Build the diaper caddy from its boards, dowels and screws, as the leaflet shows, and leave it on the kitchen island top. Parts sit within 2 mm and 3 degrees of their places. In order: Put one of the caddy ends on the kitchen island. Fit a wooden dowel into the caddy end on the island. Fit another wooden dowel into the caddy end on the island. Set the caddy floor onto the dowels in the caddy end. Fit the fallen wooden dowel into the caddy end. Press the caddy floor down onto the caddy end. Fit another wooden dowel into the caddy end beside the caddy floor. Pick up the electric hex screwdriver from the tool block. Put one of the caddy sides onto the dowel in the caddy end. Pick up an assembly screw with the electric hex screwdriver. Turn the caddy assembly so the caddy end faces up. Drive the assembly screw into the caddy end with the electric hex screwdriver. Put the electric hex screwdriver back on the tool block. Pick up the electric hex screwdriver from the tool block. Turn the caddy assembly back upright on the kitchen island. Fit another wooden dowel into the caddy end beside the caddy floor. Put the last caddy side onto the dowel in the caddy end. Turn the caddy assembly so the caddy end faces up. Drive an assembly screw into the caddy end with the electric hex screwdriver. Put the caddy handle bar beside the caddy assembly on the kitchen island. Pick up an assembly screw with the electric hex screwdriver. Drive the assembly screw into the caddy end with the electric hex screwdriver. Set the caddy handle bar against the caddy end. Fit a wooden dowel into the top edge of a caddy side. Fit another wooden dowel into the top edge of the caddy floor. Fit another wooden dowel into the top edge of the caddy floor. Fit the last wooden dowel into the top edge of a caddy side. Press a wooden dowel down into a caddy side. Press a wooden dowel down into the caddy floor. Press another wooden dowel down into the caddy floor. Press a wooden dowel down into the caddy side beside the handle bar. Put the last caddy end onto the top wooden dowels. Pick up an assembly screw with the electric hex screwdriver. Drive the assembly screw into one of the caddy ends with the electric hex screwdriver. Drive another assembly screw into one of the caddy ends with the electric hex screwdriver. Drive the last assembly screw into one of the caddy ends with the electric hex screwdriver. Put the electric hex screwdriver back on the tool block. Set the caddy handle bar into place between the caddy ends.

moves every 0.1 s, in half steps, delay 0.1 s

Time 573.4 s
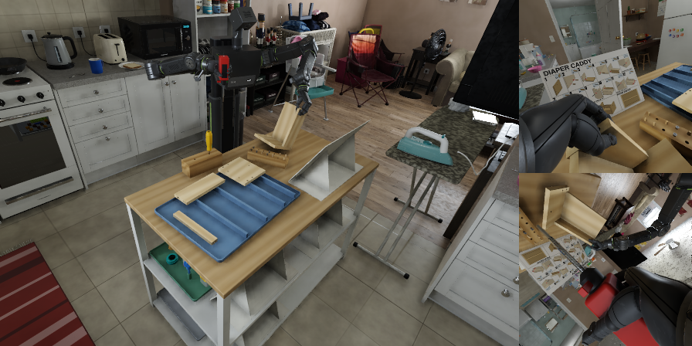C536 R475612599558505419580510559031t513497605i521544600m504538600r488540599l476548590e370630654 L566660615467590470432499573008t513472604i521452606m506451605r492466548l482466544e581597716

L439500448526500469500
L445504452524500473500
L451506459522500476500
L461508468516500480500e448522442
L473506476513502485500e461528454
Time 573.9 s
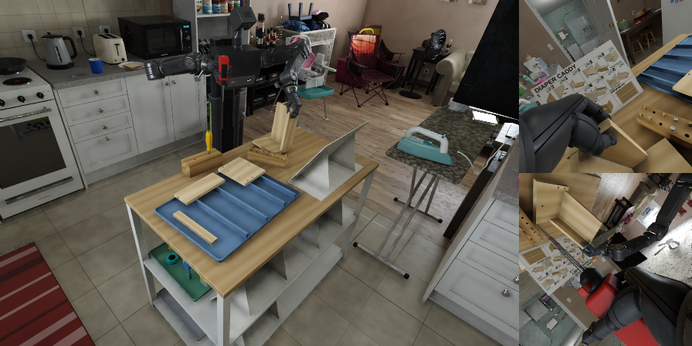C536 R475612598558505419580510559031t513497605i521544600m504538600r488540599l476548590e370630654 L554661605486598487432500573008t513472604i521452606m506451605r492466548l482466544e567599699

L481504485510500490500e476528469
L488502492e484522477
L494500498502500497500
L497500501
hold
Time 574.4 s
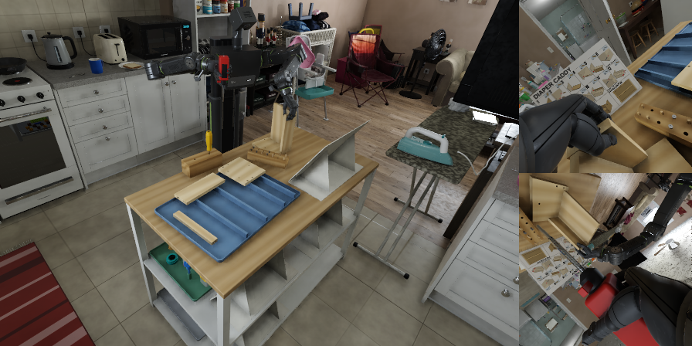C536 R475612599558505419580510559031t513497605i521544600m504538600r488540599l476548590e370630654 L552662603491599492432500573008t513472604i521452606m506451605r492466548l482466544e564603695

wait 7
L501500503t505464479i495521490m498517490r500499499l500499499
Lt501485495i498508497m499507497r500499500l500499500
Lt500501500i500499500m499500500r500501500l500500501
Lt500501500i500499500m499499500r500501500l500501501
Lt500501500i500498500m500498500l500501500
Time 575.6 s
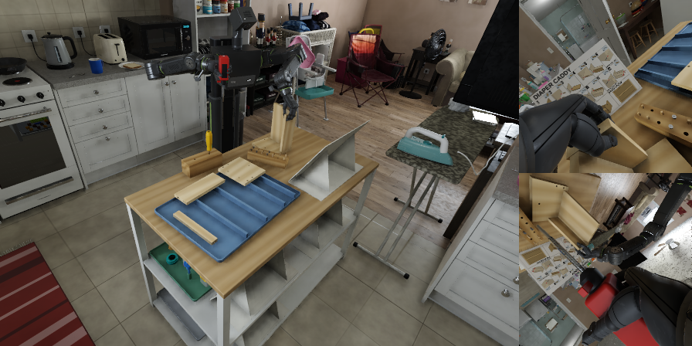C536 R475612599558505419580510559031t513497605i521544600m504538600r488540599l476548590e370630654 L552662602490599492432500574013t512475604i521450606m505450605r492466548l482466544e564603695

Lt500501500i500498500m501498500
Lt500503500i500494500m501495500r500500501l501500500
Lt500509500i500489500m500490500r500501502l500500502
Lt500513500i499485499m500485500r500500504
Li499488499l500501502
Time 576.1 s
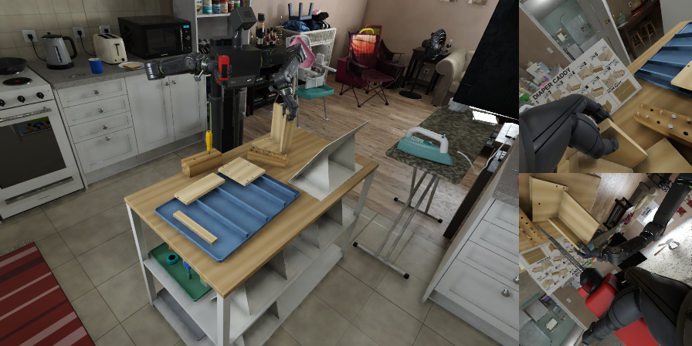C536 R475612599558505419580510559031t513497605i521544600m504538600r488540599l476548590e370630654 L552662602490599492432500574030t512483605i521440606m506440605r492467550l481466545e564603695

Lm500492500r500500503l501501504
Li500497500r500499504
Lr500500504
hold
L499498504r499500503l500500501
L501484506l500500501
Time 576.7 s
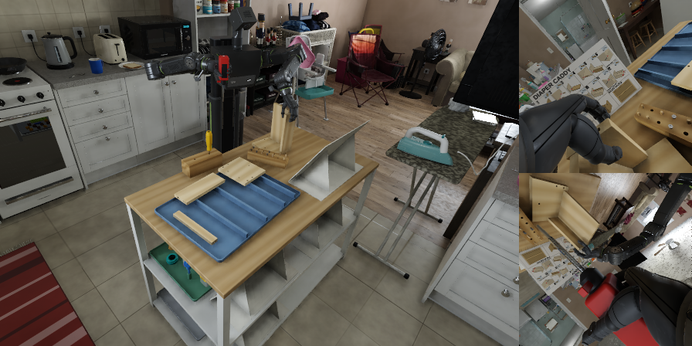C536 R475612599558505419580510559031t513497605i521544600m504538600r488540599l476548590e370630654 L552662602491599492432500574045t512489604i520432605m506432605r492466555l482467549e564603695

L504466505
L507442507
L508424510r500500499
L506426512
L505440511
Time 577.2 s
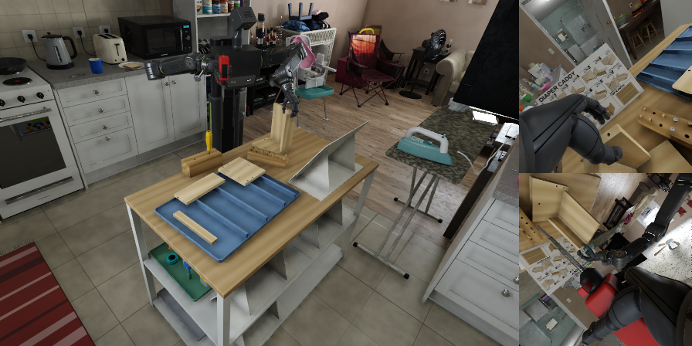C536 R475612599559505419580510559031t513497605i521544600m504538600r488540599l476548590e370630654 L553652603491599492432500574045t512489604i520432605m506432605r491466556l482467550e565598697

L503462507
hold
hold
L501498503
hold
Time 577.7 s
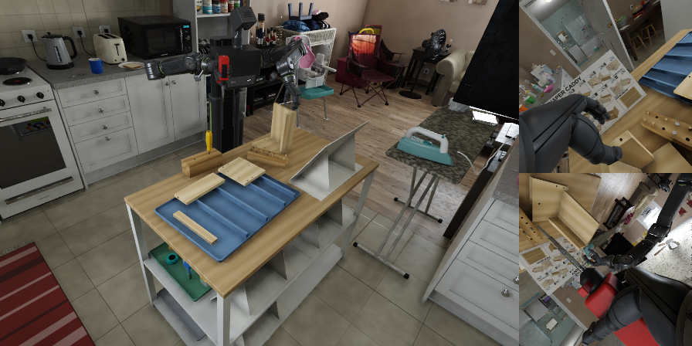C536 R475612599558505419580510559031t513497605i521544600m504538600r488540599l476548590e370630654 L553646604491599492432500574045t512489604i520432605m506432605r491466556l482467550e564597698

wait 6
Lt500501500i499498500m499502499
Lt500507501i498491501m499514493
Lt500515500i495484500m499527478
Lt501518499i495482499m500528464
Lt501515498i495487498m501518469
Lm501506479
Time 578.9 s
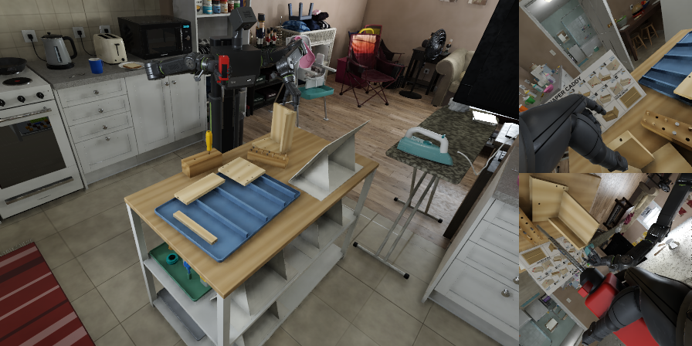C536 R475612599558505419580510559031t513497605i521544600m504538600r488540599l476548590e370630654 L553646604491599492432500574057t513507604i514413605m505463572r491466556l482467550e564597698

Lt500504499
Lm500500496
Lm500500498
Le494494498
R502488504e501490498 L501490506e494486498
R501474503e501474498 L501474506e496474499
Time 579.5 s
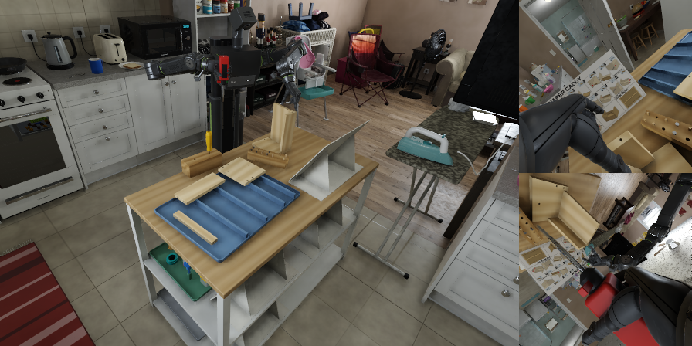C536 R475612599558505419580510559031t513497605i521544600m504538600r488540599l476548590e370630654 L553646604490599492432500574060t513511603i513412604m505464563r491466556l482467550e564596698

R499454504e502460497 L502454504e497462498
R501440506e503448495 L501440503e497452498
R501434506e503442495 L499436504e497448498
R501440506e502442497 L499442504e498450496
R501442503e502444497 L501444503e499450497
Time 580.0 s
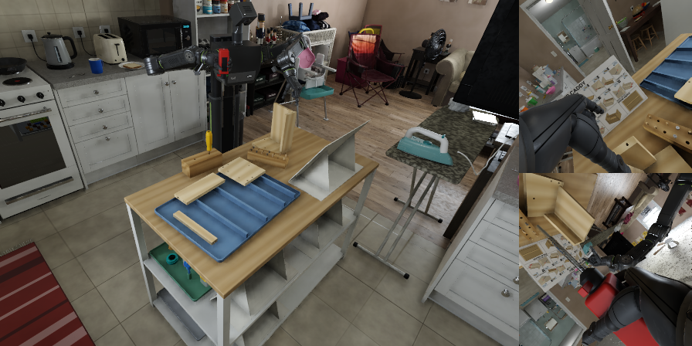C536 R475601599558505419580510559031t513497605i521544600m504538600r488540599l476548590e371620653 L553636604491599492432500574060t513511603i513412604m505464563r491466556l482467550e564586698

R502444504e501444498 L502446504e498450496
R501444503e501446498 L502446504e498450496
R501452506e500448500 L501454506e499452497
R501464506e499458502 L499466504e501462496
hold
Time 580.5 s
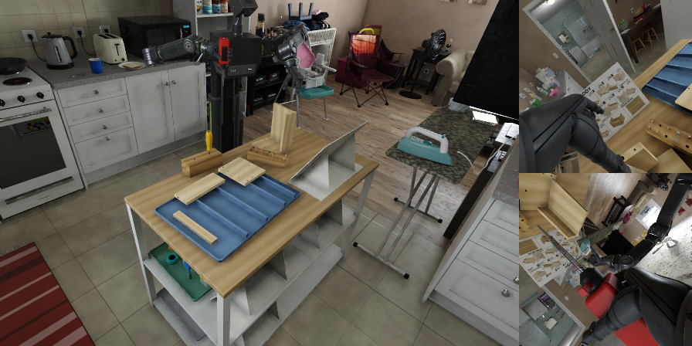C536 R475590599558505419580510559031t513497605i521544600m504538600r488540599l476548590e370609654 L553625604491599492432500574060t513511603i513412604m505464563r491466556l482467550e564575698

hold
hold
hold
hold
hold
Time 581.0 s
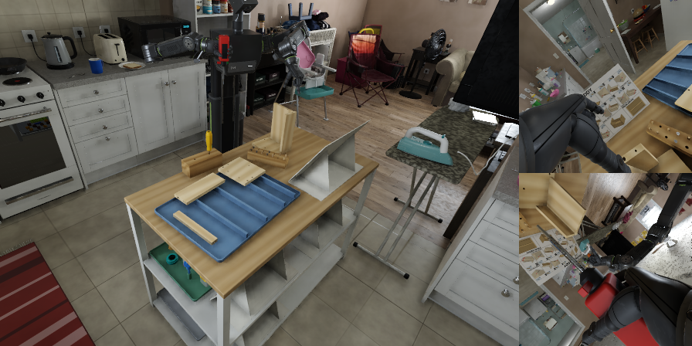C536 R475589599558505419580510559031t513497605i521544600m504538600r488540599l476548590e370608654 L553624604490599492432500574060t513511603i513412604m505464563r491466556l482467550e564574698

B500499500
B501495501
B502489503
B503482505
B504476507
B505470509
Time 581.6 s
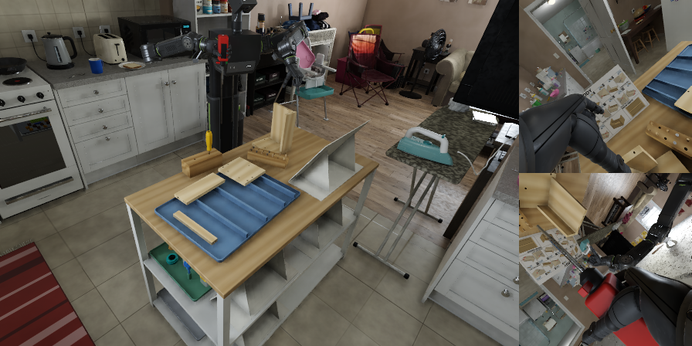C536 R473589595559505420580510559031t513497605i521544600m504538600r488540599l476548590e366608648 L551624601490599492432500573060t513511603i513412604m505464563r491466556l482467550e559574695

B506464510
B507458511
B508454513
L499498502 B509450515
B509446515
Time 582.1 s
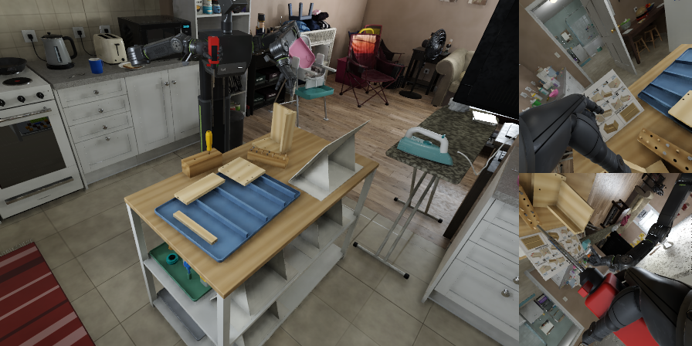C536 R463589581563505422577510563031t513497605i521544600m504538600r488540599l476548590e354608628 L541624590491599491429500570060t513511603i513412604m505464563r491466556l482467550e545574683

B510442516
B511440517
B511438518
B511436518
B511435518
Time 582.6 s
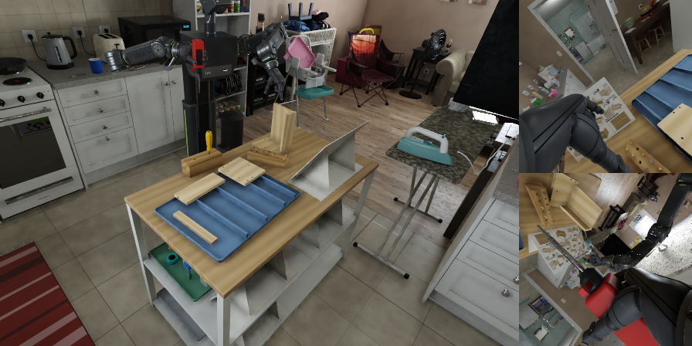C536 R450589559567505426573510567031t513497605i521544600m504538600r488540599l476548590e338608599 L527624573491599491424500566060t513511603i513412604m505464563r491466556l482467550e525574666

B512436518
B512436518
B511437517
B510439517
B510442516
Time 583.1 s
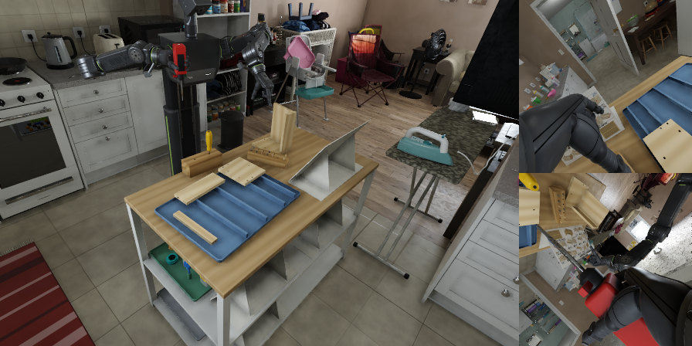C536 R438589534572505431569510572031t513497605i521544600m504538600r488540599l476548590e324608567 L514624553492599490420500561060t513511603i513412604m505464563r491466556l482467550e506574646

B510445516
B509449514
B508453513
B507458512
B506463511
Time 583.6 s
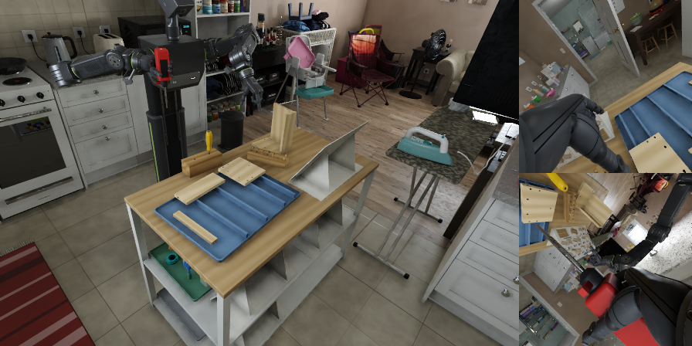C536 R429589513576505435565510576031t513497605i521544600m504538600r488540599l476548590e314608541 L504624536493599490417500556060t513511603i513412604m505464563r491466556l482467550e492574630

R500496507 B505469509
B504475507
B503481505
B502487504
B502493502
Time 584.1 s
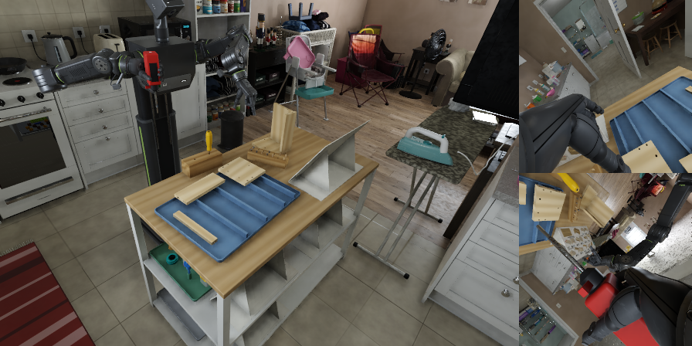C536 R425589503577505437563510577031t513497605i521544600m504538600r488540599l476548590e309608529 L499624528493599490416500554060t513511603i513412604m505464563r491466556l482467550e485574622

hold
hold
hold
hold
hold
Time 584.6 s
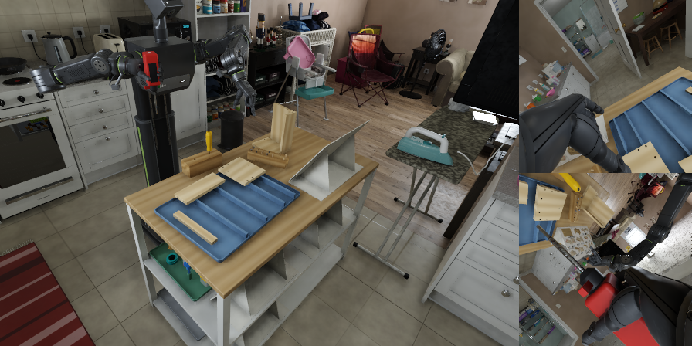C536 R425589503577505437562510577031t513497605i521544600m504538600r488540599l476548590e309608529 L499624528493599490416500554060t513511603i513412604m505464563r491466556l482467550e485574621

hold
hold
hold
L497522508503510499500t500499500i500501500
L496546509507520497500t500493501i500507501
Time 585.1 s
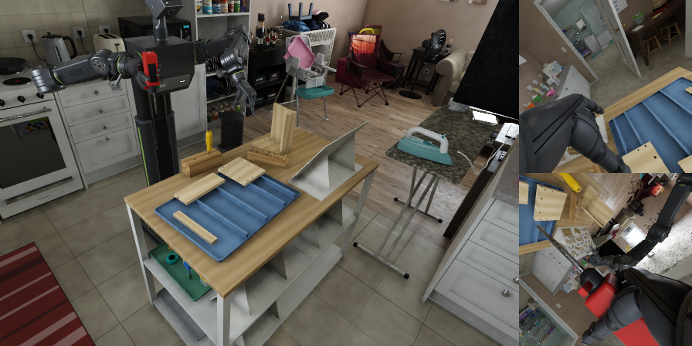C536 R425589502577505437563510577031t513497605i521544600m504538600r488540599l476548590e309608529 L499624527493599490416500554060t513511603i513413604m505464563r491466556l482467550e485574621

L502580518510532492500t500488501i500512501
L513600531514540487500t500484501i500510500
L524610543515544481500t500487501e531538522
L528608554516544477500t500487500i500506499e531532526
L531606560513544475500t500486500i500510500e530530530
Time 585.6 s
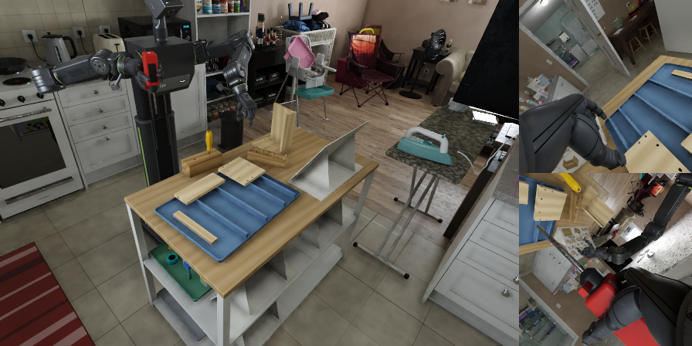C536 R425589502577505437562510577031t513497605i521544600m504538600r488540599l476548590e309608528 L501643532500600500432500573036t513494605i513427606m505464563r491466556l482467550e491582625

L529602567512542472500t500488500i500511500
L530602572510542471500t500491500i500511500e536544542
L531600575509540470500t500498499i500505499e541556550
L530598579509538470500t501482495i502521494m500500498r500500498l500500499e544572560
L531596582507536469500t499498500i499504500m500499500r501500500l501500500e539572563
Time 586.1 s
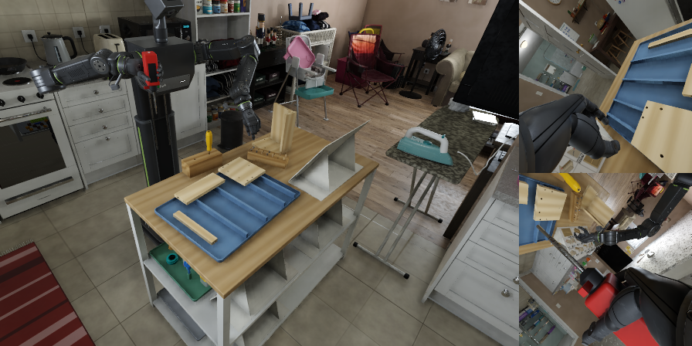C536 R424589502577505437562510577031t513497605i521544600m504538600r488540599l476548590e309608529 L509665546523597504459505591016t513480604i513440605m505464563r491466556l482467550e499591635

L530594584507534469500t501489497i501511497m500500499r500500499e533574564
L528592585508534467500t502477490i503521490m500500498r500500498l500500498e529580571
L528588590509532465500t500504501i499495501m500500501r500500501l500500501e523572569
Re504504498 L530582594512528462500m500500501r500500501l500500501e515572573
L529564588511522464500t499513504e509562567
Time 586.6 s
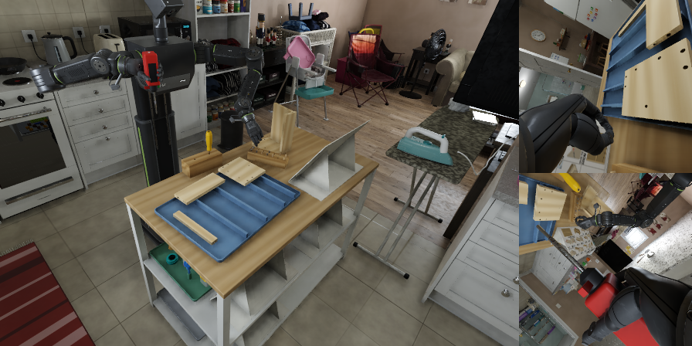C536 R425589502577505437562510577031t513497605i521544600m504538600r488540599l476548590e309608529 L516685564547588502485506599000t513467602i515453603m505464561r492466555l482467549e505607650

L527544577512516469500
L521526561510510475500
L516514543509504484500e501520527
L507504525504502491500e500514517
hold
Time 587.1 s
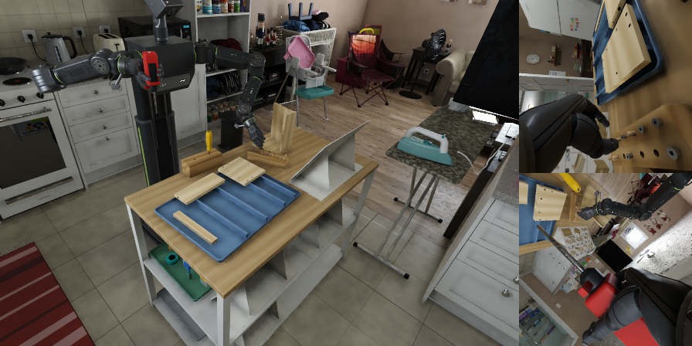C536 R425589502577505437563510577031t513497605i521544600m504538600r488540599l476548590e309608529 L522692578563578503495501600012t512478605i513444605m505464562r492466556l482467550e506613660

L501500506501500498500
hold
hold
hold
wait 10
L501506503
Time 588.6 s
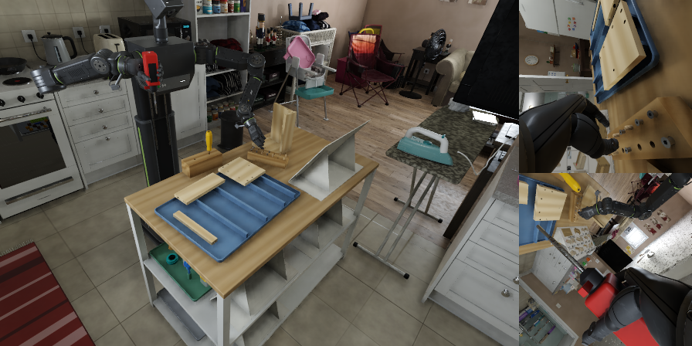C536 R425589502577505437563510577031t513497605i521544600m504538600r488540599l476548590e309608528 L522693578564577503495500600012t512478605i513444605m505464562r492466556l482467550e506614660

L501516503
L500528500498500499500
L498534499
L498534499
L499530502
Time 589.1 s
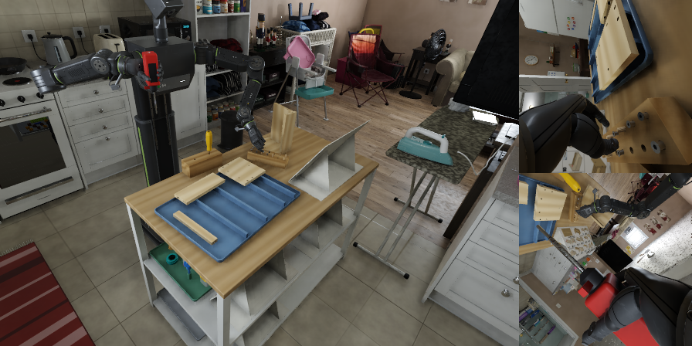C536 R425589502577505437563510577031t513497605i521544600m504538600r488540599l476548590e309608528 L522698578564577503495500600012t512478605i513444605m505464562r492466556l482467550e506618658

L499522502
L498516503
hold
L501502503
hold
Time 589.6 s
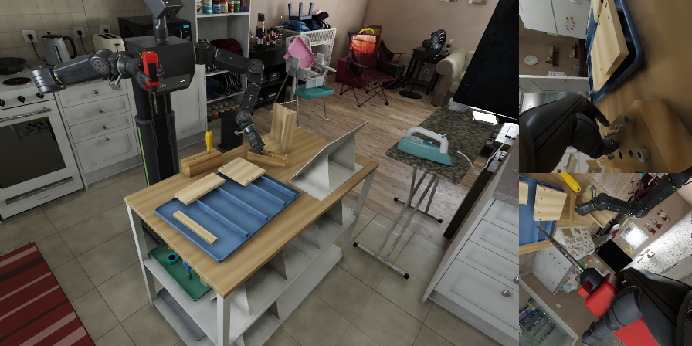C536 R424589502577505437563510577031t513497605i521544600m504538600r488540599l476548590e309608528 L522701578564576503495500600012t512478605i513444605m505464562r492466556l482467550e505620658

Lt501500500
hold
hold
hold
Lt502500500
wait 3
Lt501495500i500504500
hold
Li500504500
Lt501495500i500499500
Lt501495500
Lt501495500i500499500
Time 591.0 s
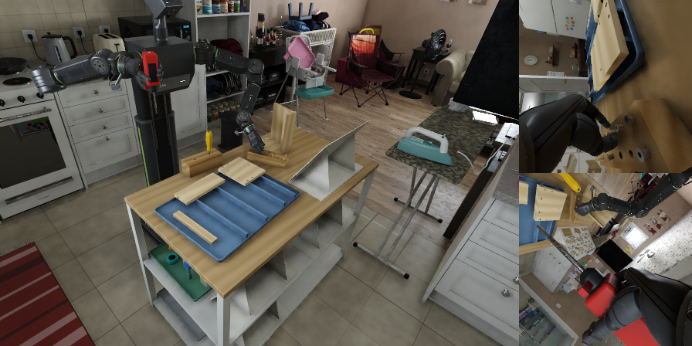C536 R425589502577505437563510577031t513497605i521544600m504538600r488540599l476548590e309608528 L522701578564576503495500600007t512474605i513446605m505464562r492466556l482467550e505620658

Lt501495500
Lt501494500
Lt501494500
Lt501496500i500501500
Lt502495498i501505499m500500499r500500499l500500499
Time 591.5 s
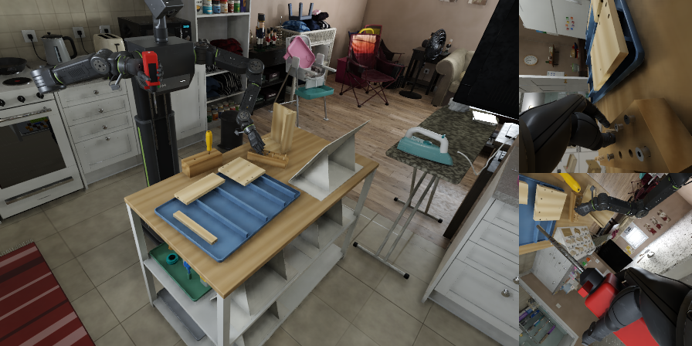C536 R425589502577505437563510577031t513497605i521544600m504538600r488540599l476548590e309608528 L522701578564576503495500600002t511469605i513445605m505464562r492466556l482467550e505620658

Lm500500498r500500498l500500498
Lt502493498i501507499m500500497r500500497
Ll500500498
Lm500500497r500500498
L499496502r500499498l500499498
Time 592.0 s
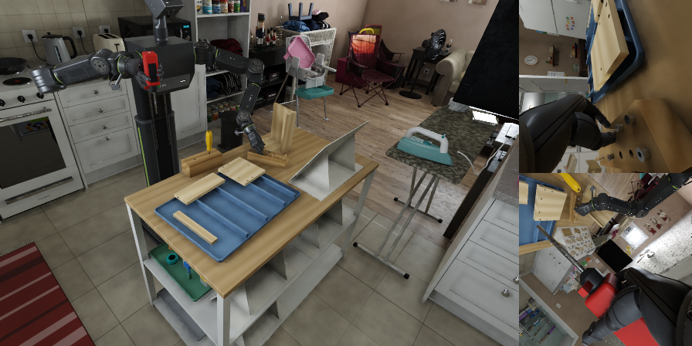C536 R425589502577505437563510577031t513497605i521544600m504538600r488540599l476548590e309608528 L522701578564576503495501600002t511469605i513446606m505464559r492466553l482467548e505620658

L499492502
hold
Lt501494498i500504499
hold
hold
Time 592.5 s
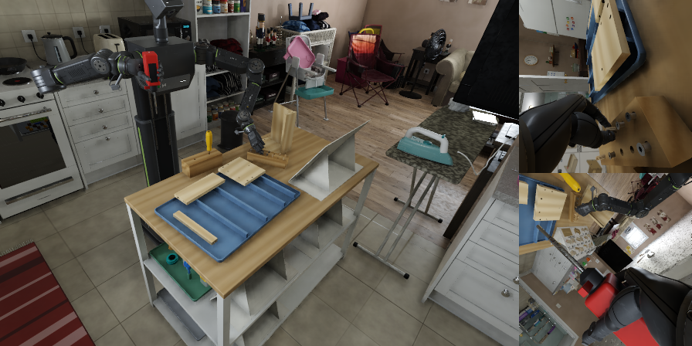C536 R425589502577505437563510577031t513497605i521544600m504538600r488540599l476548590e309608528 L522701578564577503495500600000t512466605i513449605m505464558r492466551l482466546e505620658

L499476502t500497499i500503499
L499456502t500499500i500501500
L499450502t500501500i500499500
L498462503t500502500i500498500
L499478502t500502500i500498500
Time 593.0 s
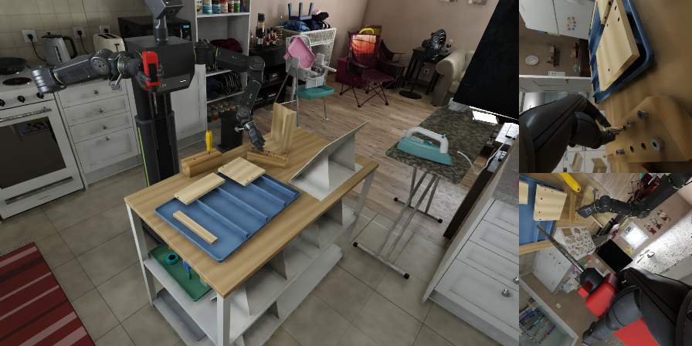C536 R425589502577505437563510577031t513497605i521544600m504538600r488540599l476548590e309608529 L522694578564576503495501600000t512467605i513448605m505464558r492466551l482466546e506616660

Lt500503500i500497500
L501496503t500510500i500493500m500500501r500500501l500500501
Li500495500m500500502r500500502
Li500498500m500501503
Lr500500502l500500501
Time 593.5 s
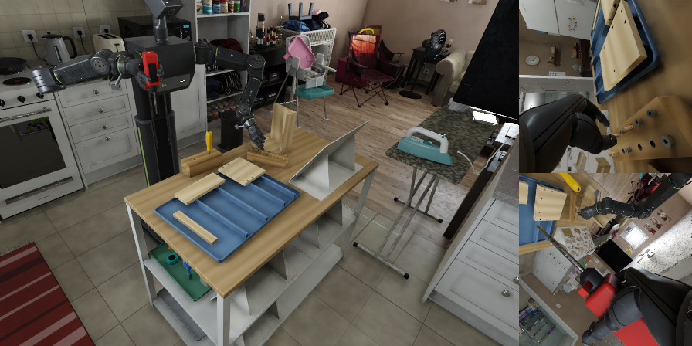C536 R425589502577505437563510577031t513497605i521544600m504538600r488540599l476548590e309608528 L522693578564576503495500600010t512476605i513442605m505464559r492466552l482466547e506615660

Lm500500502r500500502l500500501
Li499501500l500500501
Lm500499501l500500501
Lm500499501r500501501
hold
Ll501501502
Lm500500501
Ll501501501
hold
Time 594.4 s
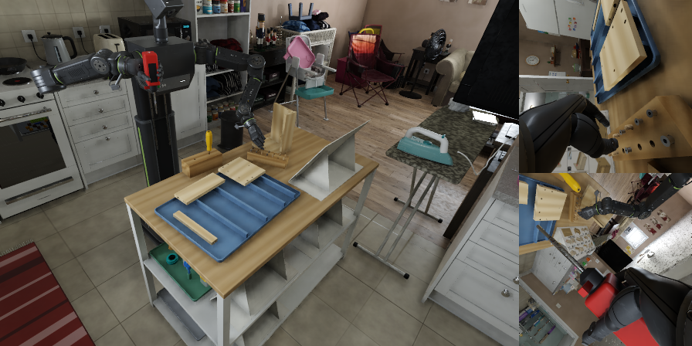C536 R425589502577505437563510577031t513497605i521544600m504538600r488540599l476548590e309608528 L522693578564576503495500600012t512477605i512443605m505464562r492467555l482467550e506615660

hold
L499506502
L498514499500498500500
L497526498
L498534496500498500500
L498534499e495520479
L499530502500498500500
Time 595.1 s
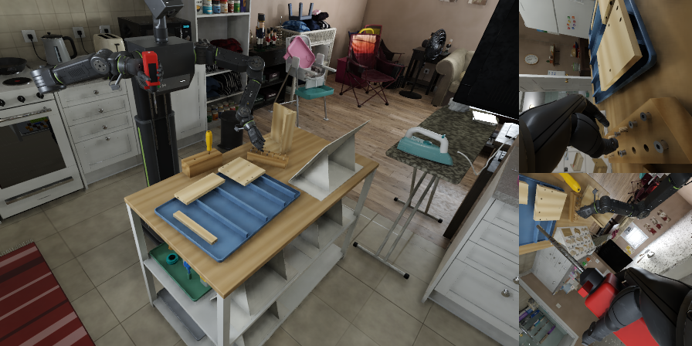C536 R425589502577505437563510577031t513497605i521544600m504538600r488540599l476548590e309608528 L522697577564577504494500600012t512477605i512443605m505464562r492467555l482467550e505619658

L498522503
L498514503
L499506502
L501502503
hold
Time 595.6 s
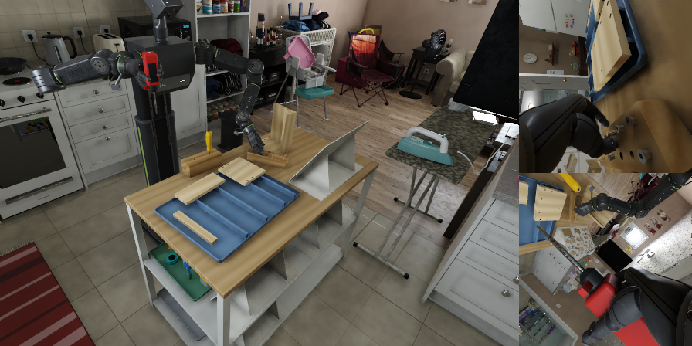C536 R425589502577505437563510577031t513497605i521544600m504538600r488540599l476548590e309608529 L522701577564576504493500600012t512477605i512443605m505464562r492467555l482467550e505620656

hold
Lt501501500
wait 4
Lt501495500i501506500
hold
hold
Lt501495500i500501500
Lt500496500
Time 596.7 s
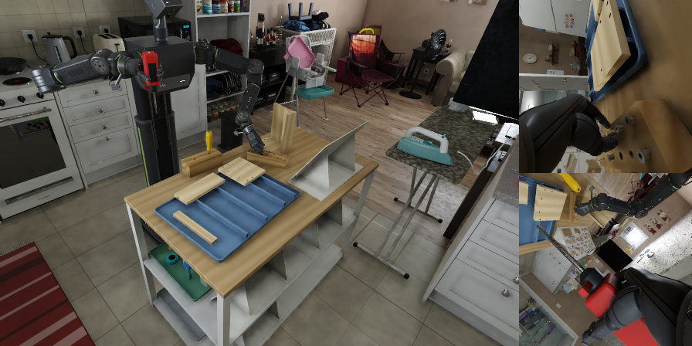C536 R425589502577505437563510577031t513497605i521544600m504538600r488540599l476548590e309608529 L522701577564576504493500600006t512474604i513447606m505464562r492467555l482467550e505620656

Lt500495500
Lt501495500
Lt501499499i500503499
Lt501495498i501507498m500500499r500499499l500500499
Lt501496498m500500497r500500498l500500498
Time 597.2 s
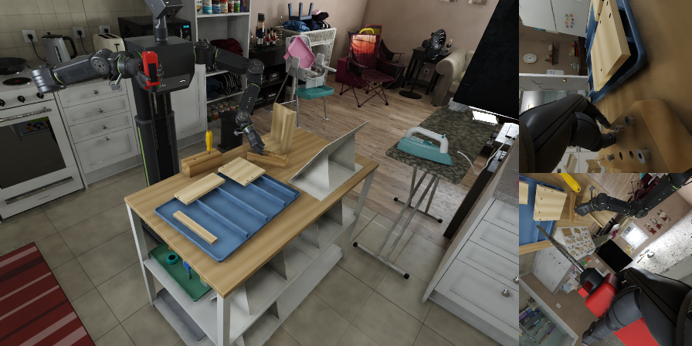C536 R425589502577505437563510577031t513497605i521544600m504538600r488540599l476548590e309608529 L522701577564576504493500600003t512470605i513447606m505464562r492467555l482467550e505620656

Lr500500497
L499500504m500500497l500500498
Lm500500498l500499498
L499498504m500500498r500499499
Lr500499499
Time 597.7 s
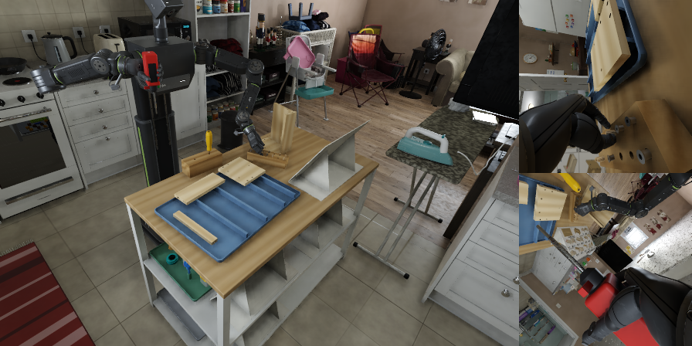C536 R425589502577505437563510577031t513497605i521544600m504538600r488540599l476548590e309608529 L522701577564576504493500600003t512470604i513447606m505463559r492467552l482467547e505620657

Lm500500499r500499499
hold
L501484503t501497499i501505498
L499462502t500502500i499497500m500500502r500500502l500500501
L499448502t500507501i499493501m500500504r500501504l500501502
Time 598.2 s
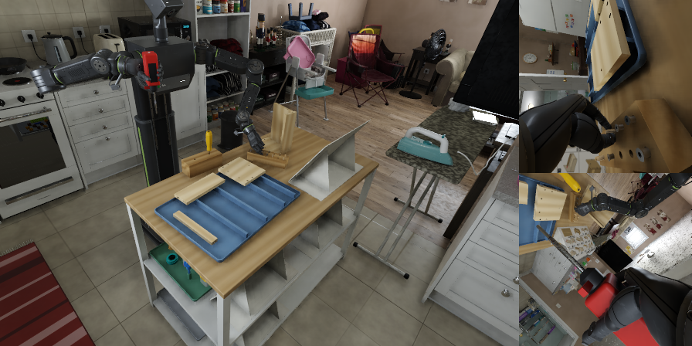C536 R425589502577505437563510577031t513497605i521544600m504538600r488540599l476548590e309608529 L522700577564577504493500600000t513469604i514451604m505463558r492466551l482466547e505619657

L501452503t500509501i499493501m500500505l500501503
L501466503m500500503r500500502
L501482503
Lt500501500
hold
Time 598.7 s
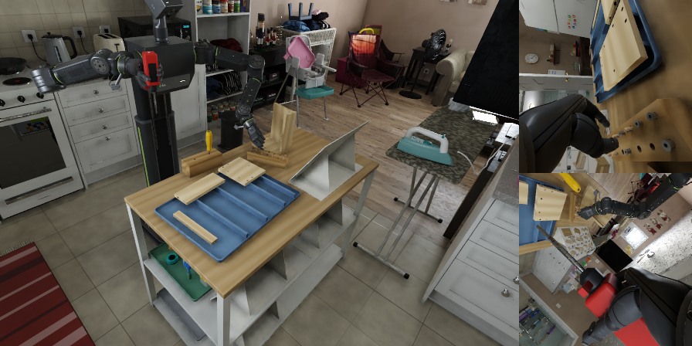C536 R425589502577505437563510577031t513497605i521544600m504538600r488540599l476548590e309608529 L522693577564577504493500600012t513478605i513444605m506463562r492466555l482467549e506615659

hold
hold
hold
hold
hold
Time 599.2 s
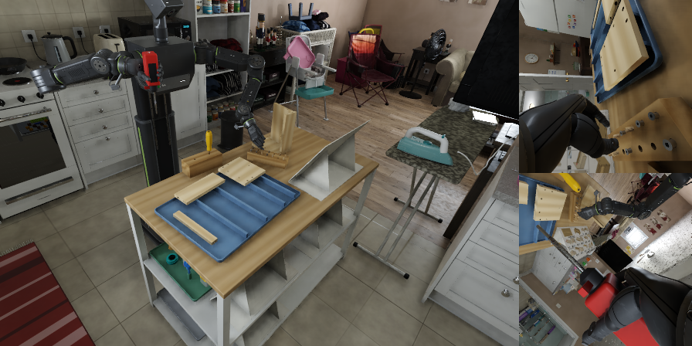C536 R425589502577505437563510577031t513497605i521544600m504538600r488540599l476548590e309608529 L522693577564577504493500600012t513478605i513444605m506463562r492466555l482467550e506615659

hold
hold
hold
hold
L501506503
L501516503
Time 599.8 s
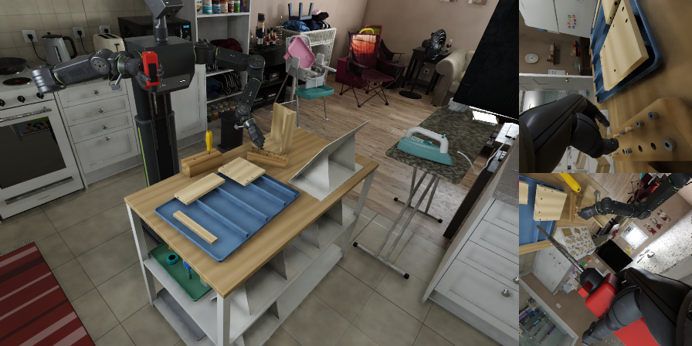C536 R425589502577505437563510577031t513497605i521544600m504538600r488540599l476548590e309608529 L522693577564576504493500600012t513478605i513444605m506463562r492466555l482467550e506615659

L501528503
L501534503e496518488
L498534503
L498530503
L498522503
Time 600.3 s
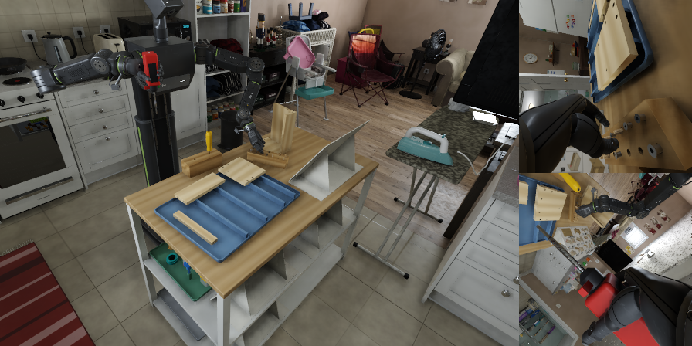C536 R425589502577505437563510577031t513497605i521544600m504538600r488540599l476548590e309608529 L522699577564576505493500600012t513478605i513444605m506463562r492466555l482467550e505619657

L501514503
L501506503
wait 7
Lt501497500i500502500
Lt501494500i500505500
L501500503
